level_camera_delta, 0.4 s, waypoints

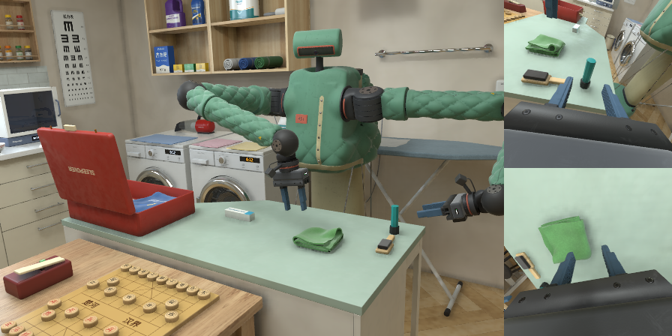R 117 464 1336, 12 99 -9, -81 15 57, 50. L 514 482 1285, -78 31 55, 57 0 82, 55. Base. Camera 1375, -1 24 97, 100 5 0

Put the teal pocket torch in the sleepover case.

R504512498500500499487 L492508510500494500496 B500500500
